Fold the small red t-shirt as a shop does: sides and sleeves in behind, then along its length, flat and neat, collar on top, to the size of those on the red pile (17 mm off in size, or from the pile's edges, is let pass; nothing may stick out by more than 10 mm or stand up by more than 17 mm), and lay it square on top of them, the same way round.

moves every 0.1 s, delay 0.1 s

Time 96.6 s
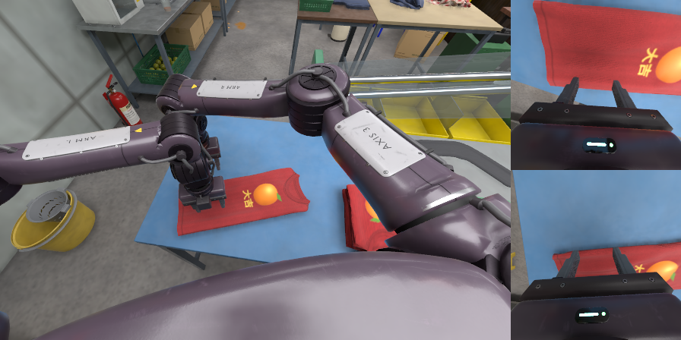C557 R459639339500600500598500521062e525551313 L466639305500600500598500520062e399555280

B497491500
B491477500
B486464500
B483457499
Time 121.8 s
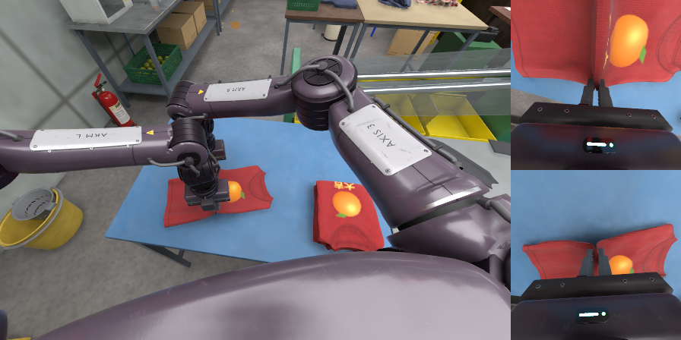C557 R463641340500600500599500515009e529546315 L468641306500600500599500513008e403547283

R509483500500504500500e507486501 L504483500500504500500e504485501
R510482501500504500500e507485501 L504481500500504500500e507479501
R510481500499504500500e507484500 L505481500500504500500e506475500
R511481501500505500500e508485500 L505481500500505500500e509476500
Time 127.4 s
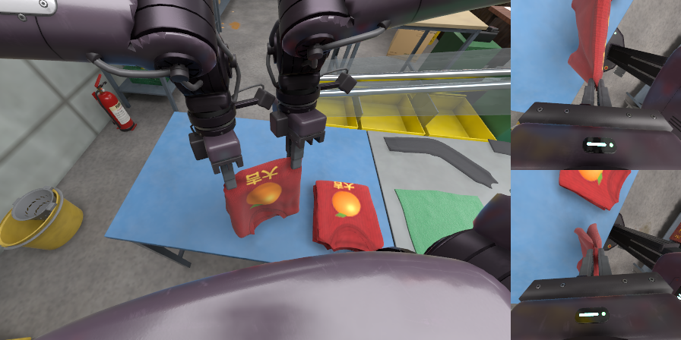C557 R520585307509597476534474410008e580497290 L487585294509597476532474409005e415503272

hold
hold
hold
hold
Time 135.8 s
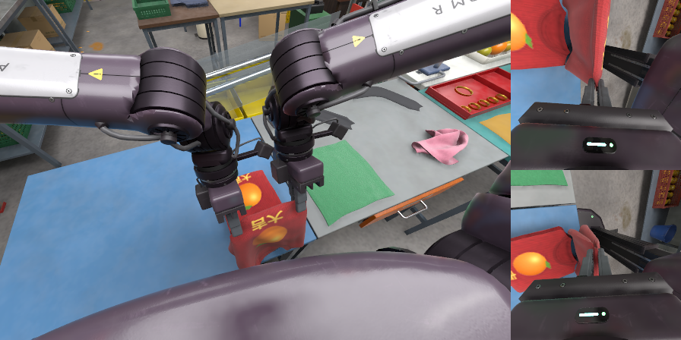C557 R522599289517589458533455417008e578504298 L489599276517589458531454417005e408518278

R495502510 L495501510500500500500
R495501509 L496501509
R496501508499500499500 L496502508e503497500
R497501508 L496501507499500500500e503497500
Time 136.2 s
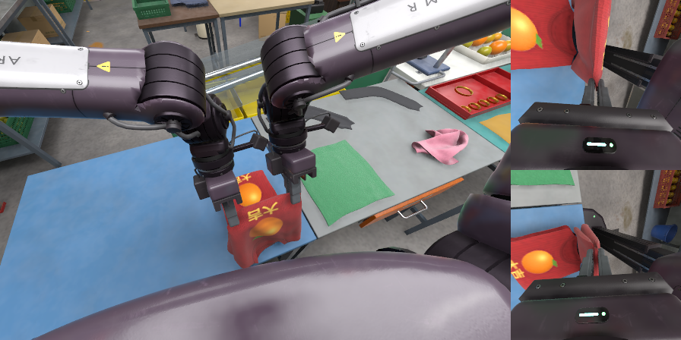C557 R520600294517589457533454418008e574504300 L488600281517589458531454417005e409517278

R497501507 L497501506e502499501
R497501506 L497501506e502499501
R497501505 L497501505500500499500
R498500504 L498501504
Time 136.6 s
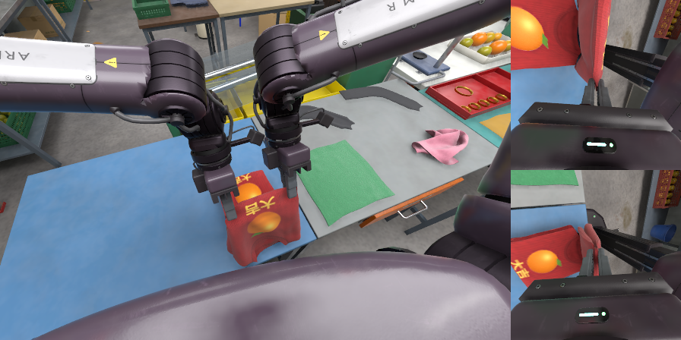C557 R519601297517589457533454418008e571504301 L486601284517588457531453417005e409516278

R498500502499500500500 L499500502
hold
hold
hold
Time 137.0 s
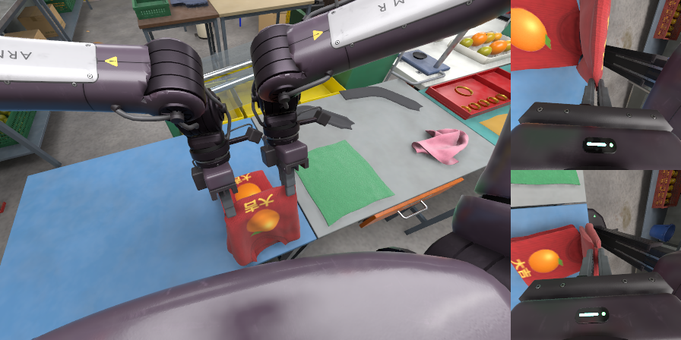C557 R518601298517588456533453418008e570504301 L486601285518588457531453417005e409517278

hold
hold
R500499499
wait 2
R501499498 L500499498500500499500
R501499497 L501499497500499497500
R501499495 L501499496501498496500
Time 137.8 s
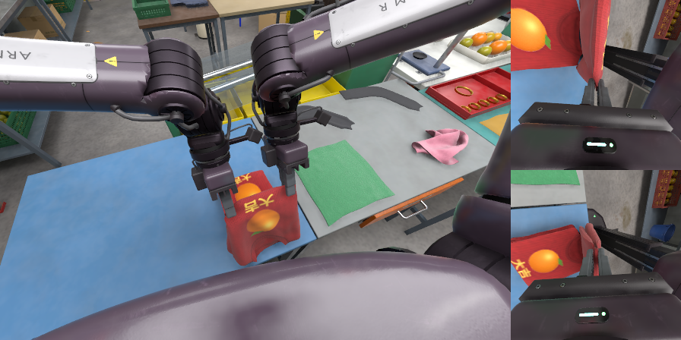C557 R519601298517588456533453418008e571504301 L486601285519588457531453417005e408517277

R501499495 L501499495502497495500
R501498494 L502499494502497494500
R501498494 L503498494502497493500
R502498494 L503498494502496493500
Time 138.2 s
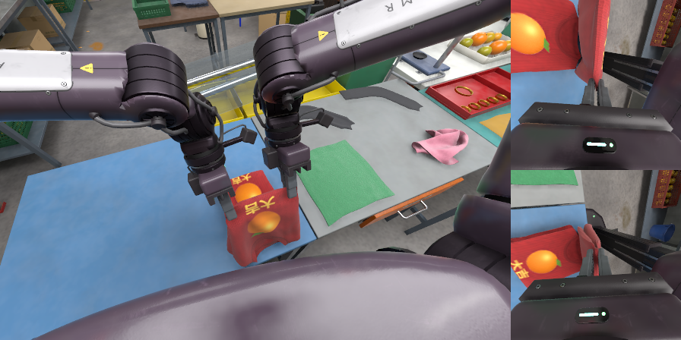C557 R519600296517588456533453418008e572504301 L487600283528588461531453417005e401521274

R502499494 L502498495502496493500
R502499495 L502498495502497494500
R502499495 L502498495502498495500
R501499496 L502499496501498496500
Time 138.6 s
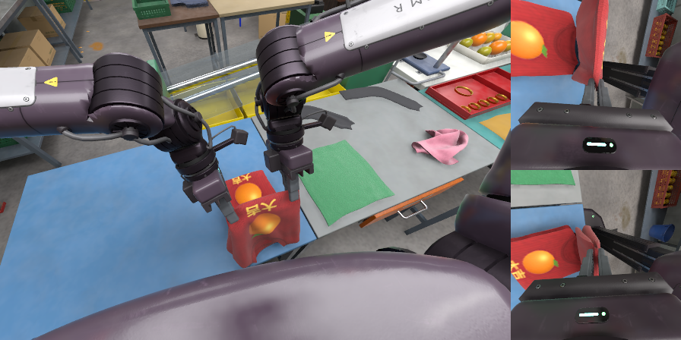C557 R520600294517588456533453418008e574504300 L488600282538586465531453417005e394525271

R501499497 L501499497501499497500
hold
hold
hold
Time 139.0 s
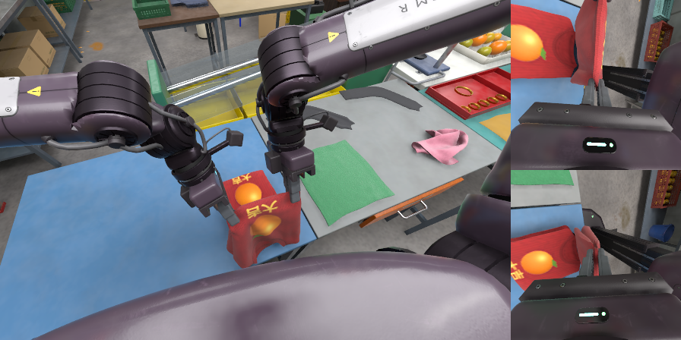C557 R520600293517588456533453418008e574504300 L488600281541585467530453417005e392526269

hold
hold
R501499497e498497498 L501499497
R502499495 L502499495
R503498492 L503498492
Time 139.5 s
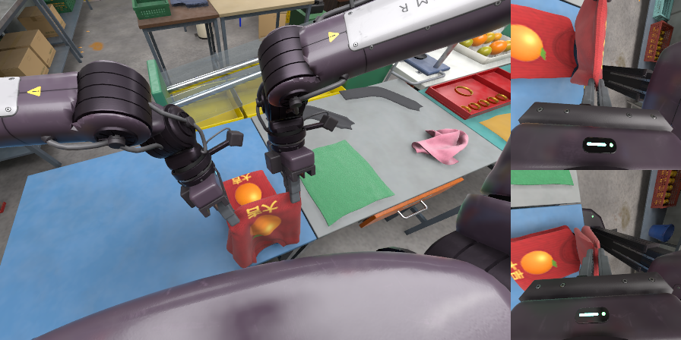C557 R521600293517588456533453418008e575503299 L489600280541585467530453417005e392526269

R503497489 L504497489499500501500
R505497487 L505497487
R506497486 L505497485499501501500
R506497485 L505497484e504496501
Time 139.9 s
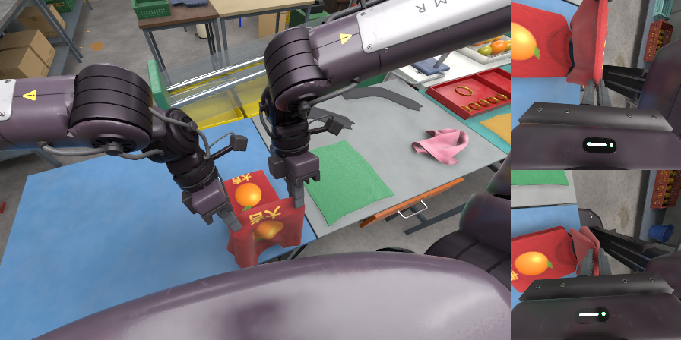C557 R522599288517588456533453418008e578504298 L490599276540585466531453417005e393526270

R506496484 L506496484500501501500
R506496484 L506496485500501501500
R505497485 L505497485499501501500
R504497487 L505497487
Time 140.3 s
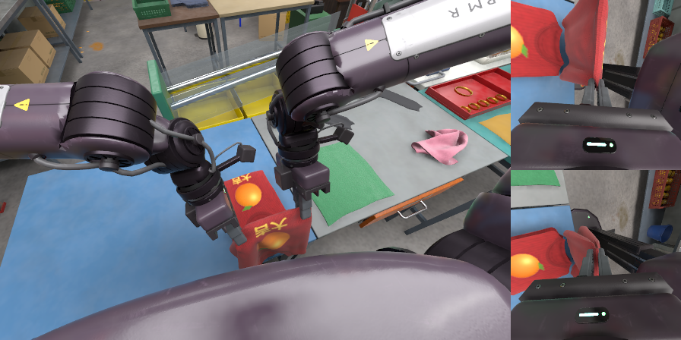C557 R525598282517588456533453418008e583504297 L493598270538586466531453417005e394524271

R504497489 L504497489
R503498491 L502498491500501500500
R502499494 L502499494
R501499496 L501499497
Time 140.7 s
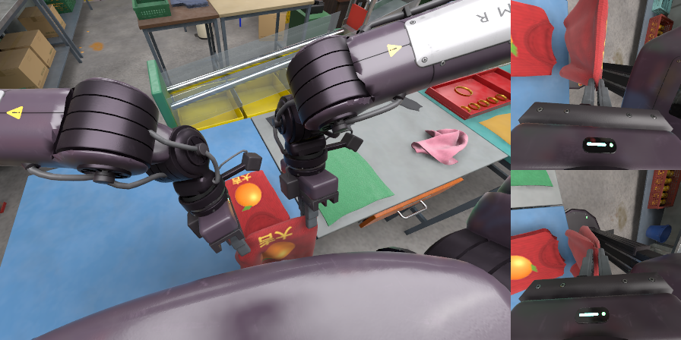C557 R526597278517588456533453418008e585505296 L494597266537586465530453417005e395524272

L500499498
hold
hold
hold
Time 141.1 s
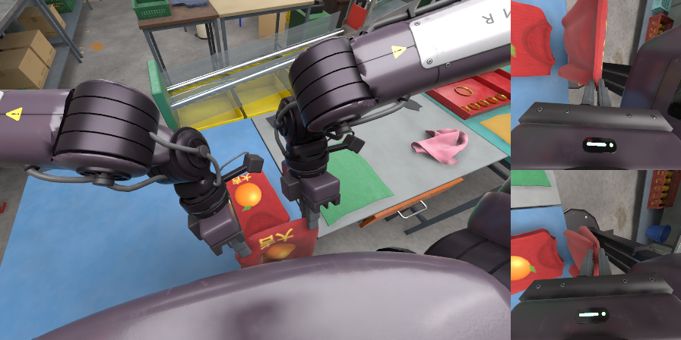C557 R527597278517588456533453418008e585505295 L495597265537586465530453417005e395524272

hold
hold
hold
R499500501 L499500501499500501500
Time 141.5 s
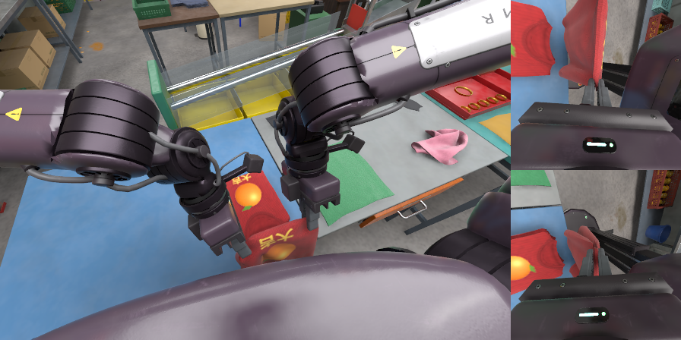C557 R527597278517588456533453418008e585505296 L495597265537586465530453417005e395524272

R498501504 L498501504
R497501506 L497501506500501501500
R497501506 L497500506500502502500
R497501506e493497500 L497501506499502503500
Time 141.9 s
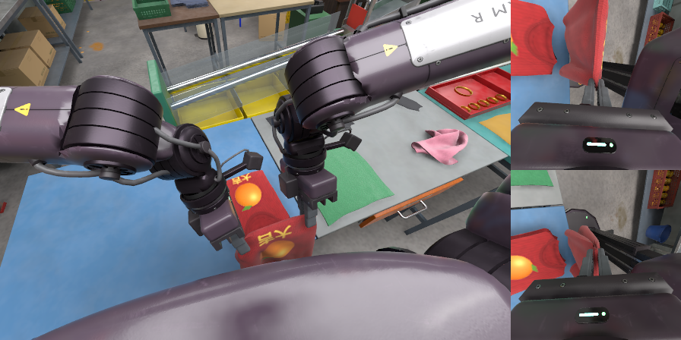C557 R526597280517588456533453418008e584505297 L494597268535586464531453417005e396523272

R497501507 L496501507499501503500
R496501508 L496501507499502503500
R496501509 L495501508499502503500
R496501510 L495502509499502503500
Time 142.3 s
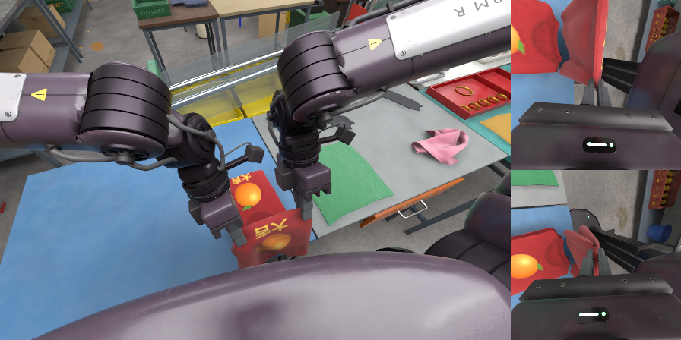C557 R524598284517588456533453418008e581504297 L492598271530587462531453417005e400521274

R495502510 L495502510498502503500e510492504
R495502510 L495502511499502503500
R495502511 L495502511499502503500
R495501512 L494502512499502503500
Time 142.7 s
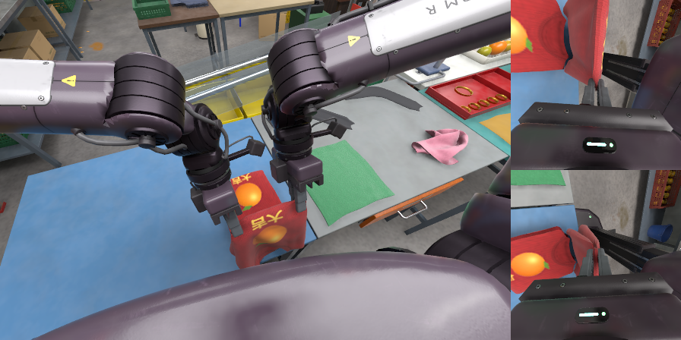C557 R522599289517588456533453418008e577504299 L490599276525588459531453417005e404519276

R495501513 L494502513
R494502513 L494502512500501501500
R494503512 L494503512500501501500
R494504512 L494504513
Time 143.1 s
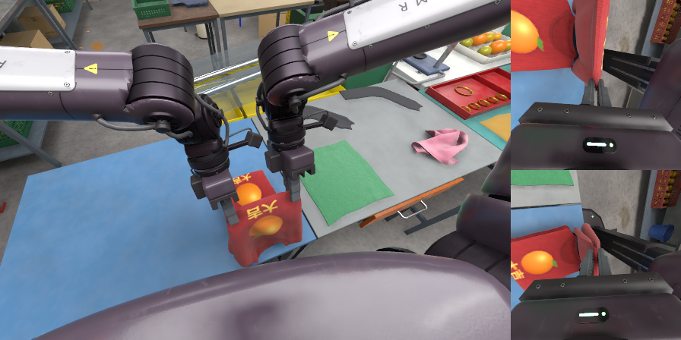C557 R520600295517588456533453418008e572504301 L487600282521588458531453417005e406518277

R495505513 L495505513
R495506513 L495506512499500500500
R494508512e485502505 L494508512
R494510512e483503506 L494510512
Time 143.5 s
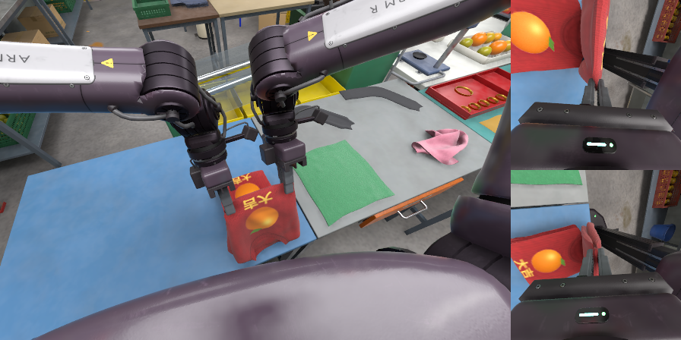C557 R517603301517588456533453418008e567505303 L485603288521588457531452418005e408518278

R495511512500500500500 L495511512
R495511512499500500500 L495511512499500500500
R495511511 L495511512
R495511511 L495511511
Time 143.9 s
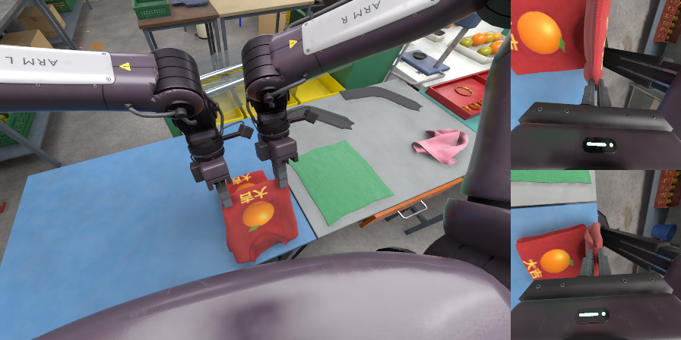C557 R515608307518587455533452419008e561507306 L482608294521587456531451418005e410520280

R495511511500500499500 L495511510500500499500
R495511511 L495511510
R495512510499500500500e489516510 L495512511499500500500e510503506
R496512510 L496512511e511502506
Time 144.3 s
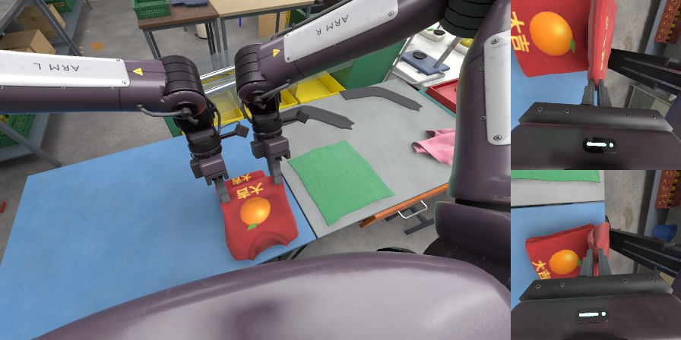C557 R513613313519587454532451419008e556512309 L480613300522587456530451418005e413522282

R497512511 L496512511
R496511510 L496511509
R495511509500500499500 L496511509500500499500
R496511509 L495511509
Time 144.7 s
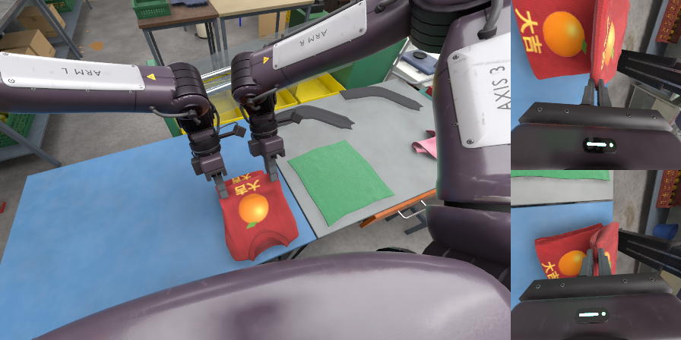C557 R511619318518587454532450420008e551516311 L478618305522587455530450419005e415524284

R496511509 L495511509499500499500
R496510509 L496511509
R496510508499500500500 L497510508
R497510508 L497509507
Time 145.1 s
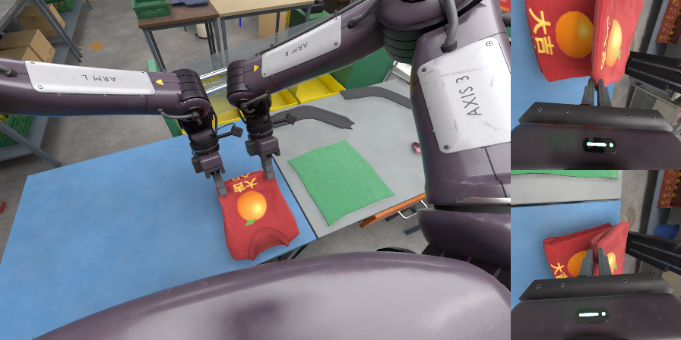C557 R509623322519586453532449420008e545520313 L476624309523586454530449419005e418527286

R497509508 L496509508500501500500
R497508507 L497509508
R497508507 L497508507499500500500
R497508507e488514503 L497507506
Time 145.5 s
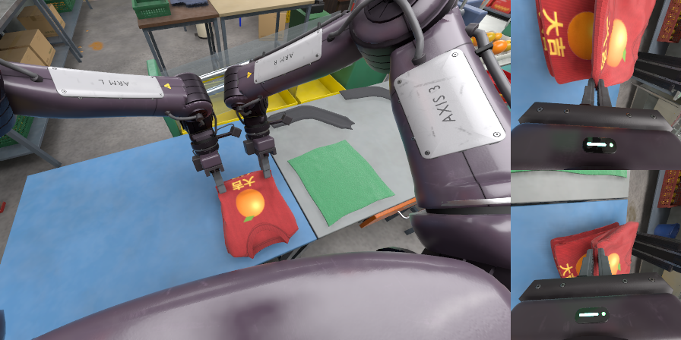C557 R507628326519586452532449420008e541524313 L475628313522586454530449419005e421529288

R497507506499501500500e488516503 L497507506
R497506505e487514502 L497507506
R498506505500500500500 L498506505
R499505504 L498505504499500499500
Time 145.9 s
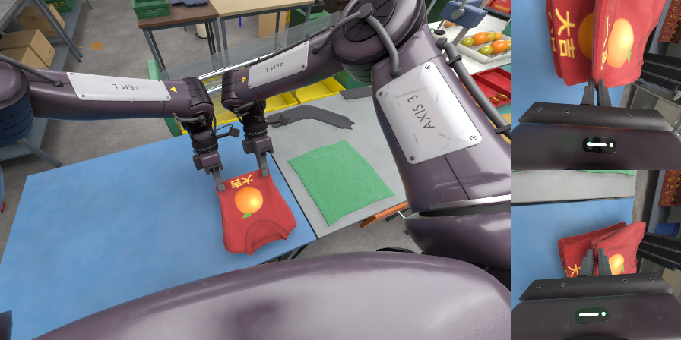C557 R506631329519585451531448421008e538529314 L474631317522585453530448420005e424532290

R499505504 L498505503
R498505503 L498504503
R498504502499500499500 L498503503
R500501501 L499502501
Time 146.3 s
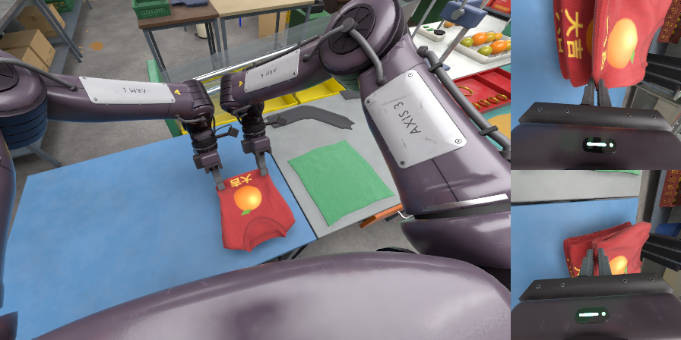C557 R505634331519585451531447421008e534532314 L473634319523585452529447420005e426533290

hold
hold
hold
hold
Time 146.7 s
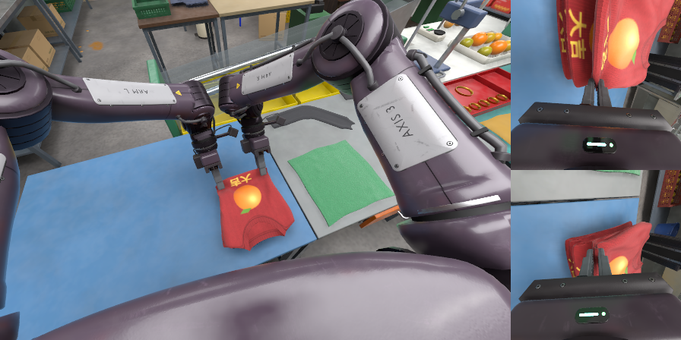C557 R505634332520585451531447421008e533532314 L473634319523585452530447420005e426534291

hold
hold
R501500498
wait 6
R501499499
hold
hold
hold
hold
hold
R500501498 L500501498
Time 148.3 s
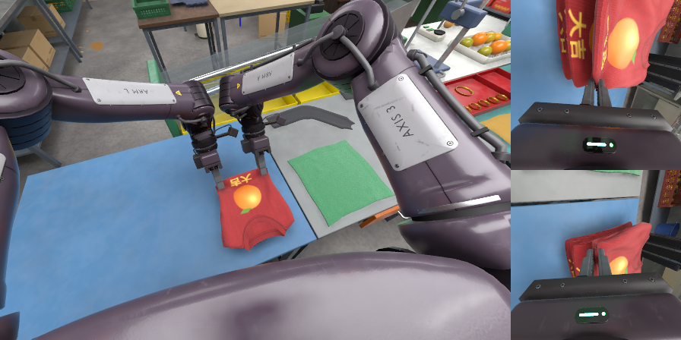C557 R505634332520585451531447421008e534532314 L473634319523585452530447420005e426534291

R501503498 L500503498
R501504497 L500504498
R501504497 L501504497
R502503495 L502503495
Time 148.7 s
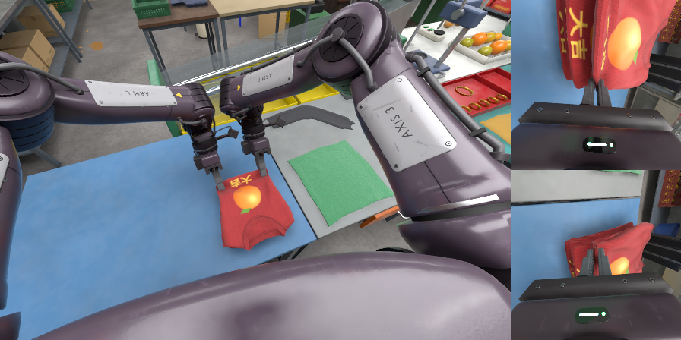C557 R505636331520585451531447421008e534533314 L473636319523585452530447420005e426535291

R503502493 L503502493
R504501491 L503501491
R504501490 L503501490
R503501491 L503501490
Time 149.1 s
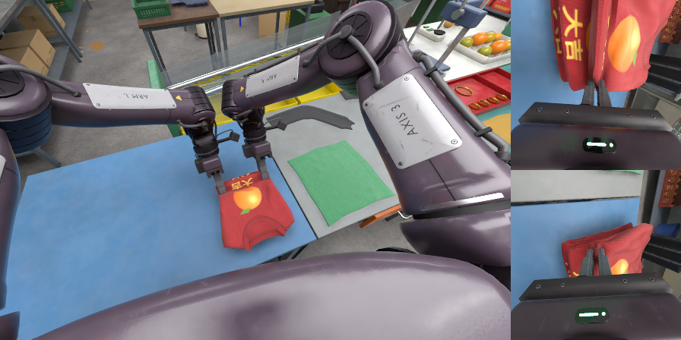C557 R507637329520585451531447421008e537533315 L474637316523585453530447420005e424535290

R503501492 L503501491
R503500492 L502500492
R503500492 L502500493
R503500493 L502500493
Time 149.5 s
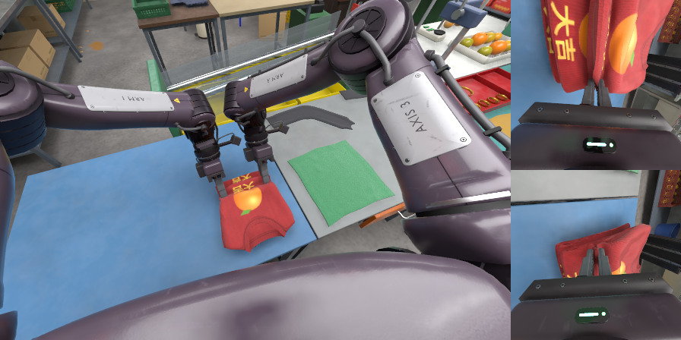C557 R508637326520585451531447421008e540532316 L475637313523585453530447420005e422535290

R502500494 L502500494
hold
R501500498
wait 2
R501496498 L500497498
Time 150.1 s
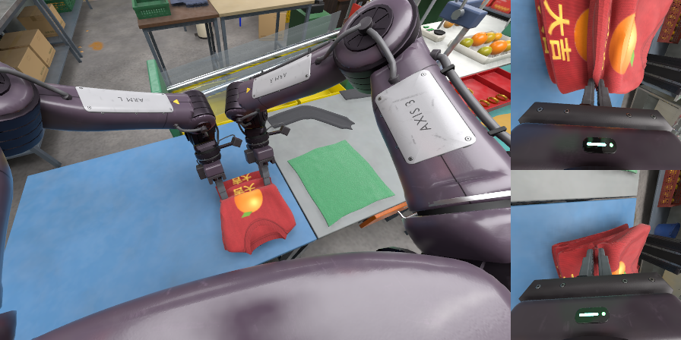C557 R508637325520585451531447421008e541532316 L476637312523585452530447420005e422536290

R501492498 L500493498
R501488498501500501500 L501488498
R501486498 L501485498
R501483497501500500500 L500483497501500500500
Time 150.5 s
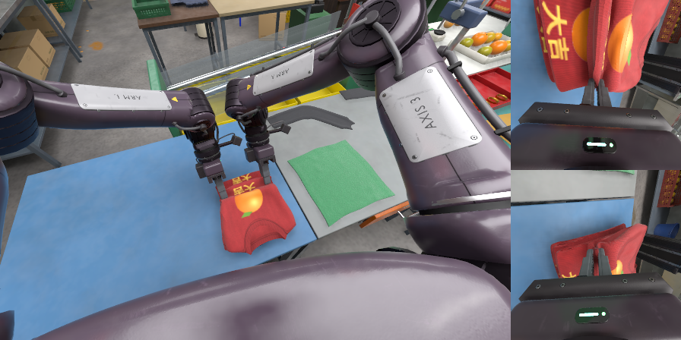C557 R508633325519585451531448421008e544529315 L476634312523585452530447420005e421533289

R501482496 L500482496e500486496
R501480494501500500500 L502480494501500501500e500486496
R503479491 L503480491e497487495
R506479487501500500500 L505479486501500500500e494489494
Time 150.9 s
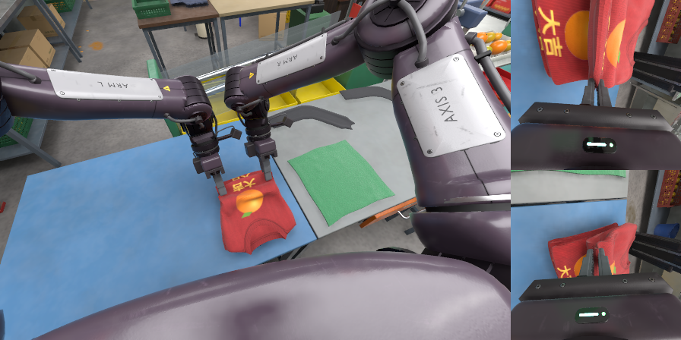C557 R509625323519586452532449420008e547523314 L476625310522586454530449419005e418527286

R507479482501500501500 L507478482501501500500
R508478478501500501500 L508478478
R509478476501500500500 L509478476501500501500
R510478476501500500500e520485491 L509477476
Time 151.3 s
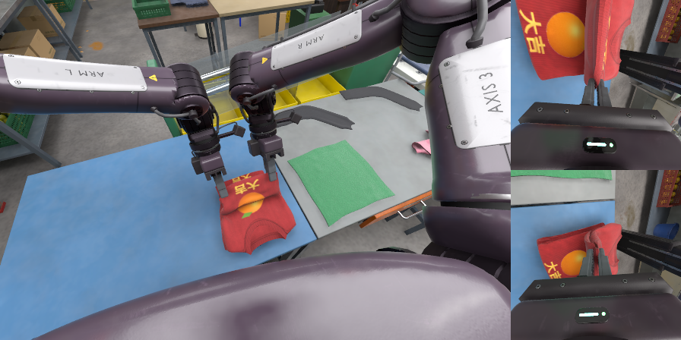C557 R512616315518587454532451419008e558516311 L479616302522587455530451418005e413522282

R509477476501500500500 L508477477
R509476477e517484488 L508476477500500500500
R508475478500500500500e515480485 L508476477501500500500
R508476477e515482485 L508477477
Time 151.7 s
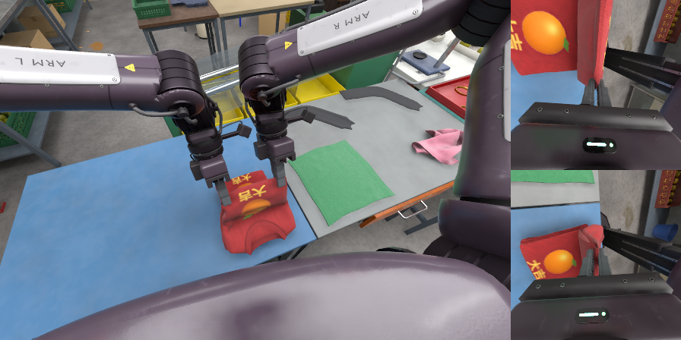C557 R516606305518588456532452418008e567508305 L483606293521588457531452418005e408518278

R508479477500500500500e516488488 L508479478
R509483478e516493490 L509482478
R509486478500500500500 L509485478500501500500
R508489478 L509489477
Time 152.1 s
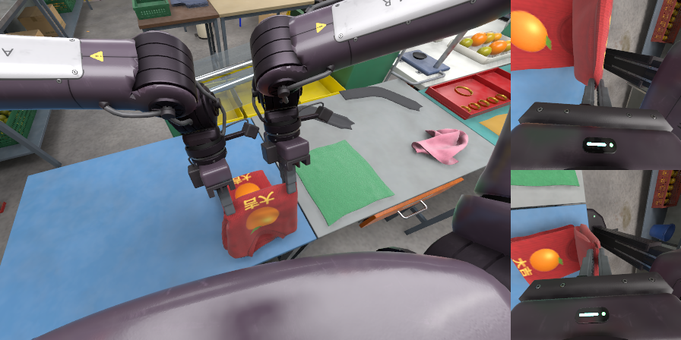C557 R520597296517588456532453418008e575504300 L487597283521588457531453417005e406516276

R508491478 L508491477
R508493479 L507493479
R507496480 L507496481e499499499
R505499484 L506500484
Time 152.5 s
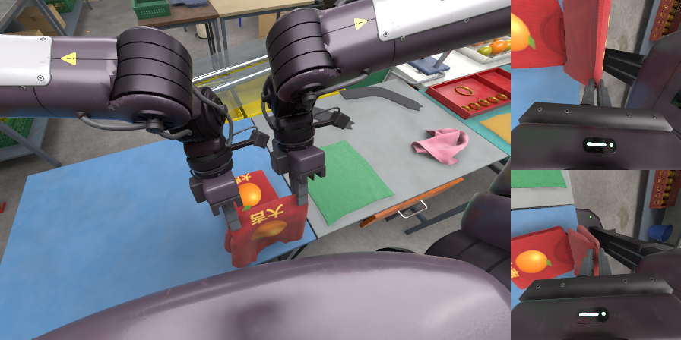C557 R523594287517588457532453418008e582505298 L490593274521588458530453417005e405516275

R505502487 L505503487
R503504490 L503504490
R502505492 L502504492
R500505496 L500504496
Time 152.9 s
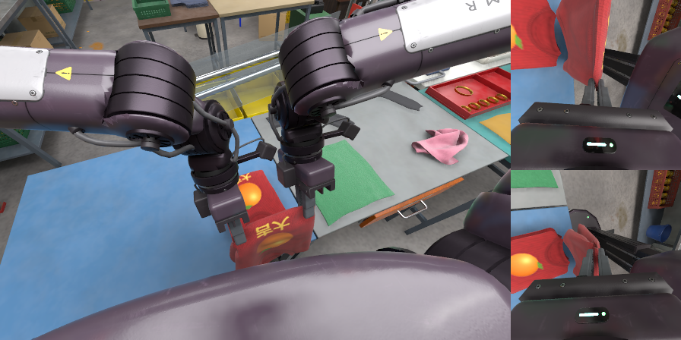C557 R525595282517588456532453418008e584507298 L492595269520588457530453417005e405518276

R499505500 L499505500
R498506503 L498507503
R498507504e493499504 L498508504
R497507506 L497507506
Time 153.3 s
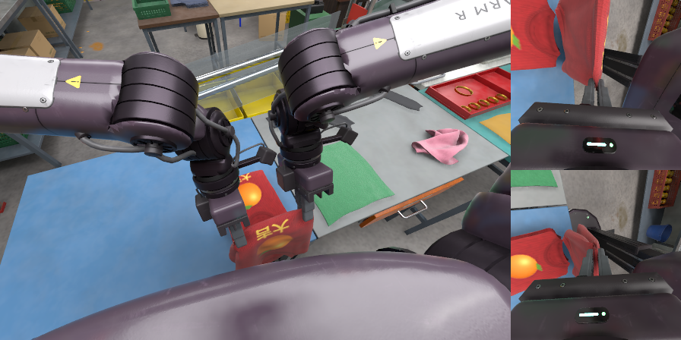C557 R525598283517588456532453418008e582507299 L492598270521588457530453417005e406519277

R496507508 L496507508
R495507511 L494506511
R494506514 L493506514
R493506516 L493506516
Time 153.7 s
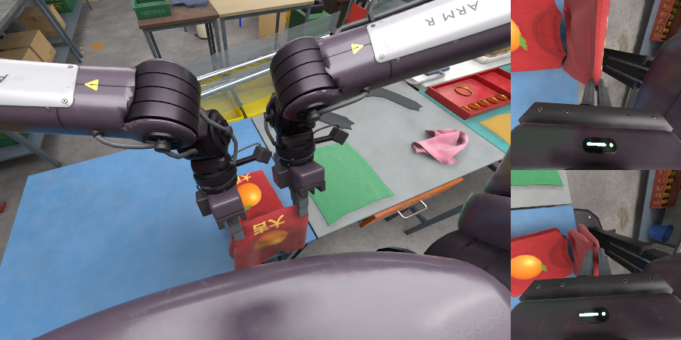C557 R523601288517588456532453418008e578508302 L490601275521588457530453417005e406520278

R492507517 L493507517
R493509517 L493509517
R493511516 L493512516
R493514515 L493515515
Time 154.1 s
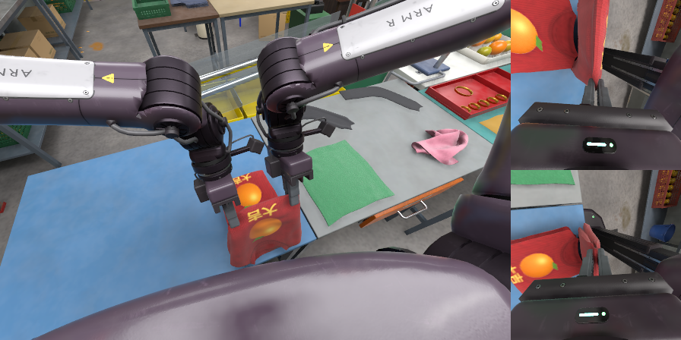C557 R520605295518588456532452418008e573510305 L487605283521588457530452417005e407521279

R493517516500500500500 L493517515500500500500
R493518516 L493518516e505503505
R494518516499500500500 L493518516499500499500
R494518515 L493518516
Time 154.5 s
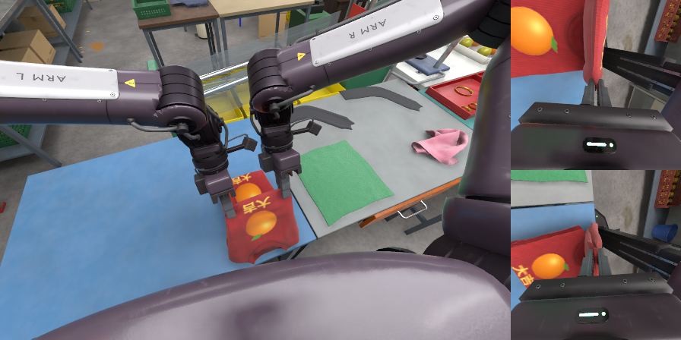C557 R517613303518588455532452418008e566514309 L484613290521588457530452418005e410523281

R493518516499500499500 L493518516499500500500
R493517516 L494517515499500500500
R493517515499500500500 L493517515499500499500
R494517514499500500500 L494517514499500499500
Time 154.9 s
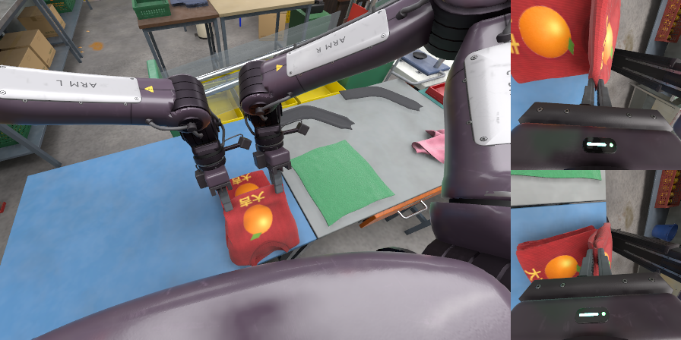C557 R514621310519587453532450420008e557519312 L481621297521586455530450419005e413527284

R494516514 L494516514499500499500
R494515513499500499500 L494515514
R495514512 L495514513499500500500
R495513512 L495513511
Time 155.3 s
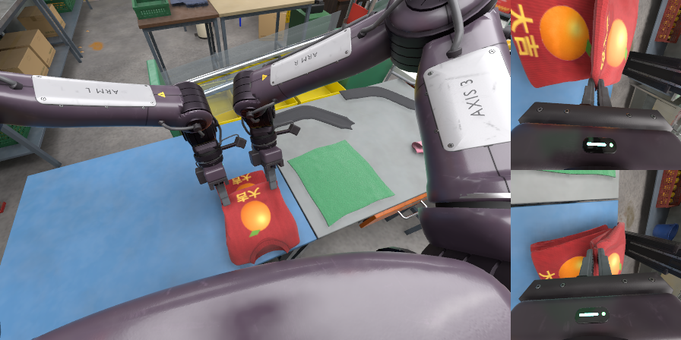C557 R511628317520585452531448421008e549524315 L478628304523585453530448420005e417531287

R495512511 L495512510
R496511509500500500500 L496510509
R497509508 L496509508500500500500
R497508507 L497508507
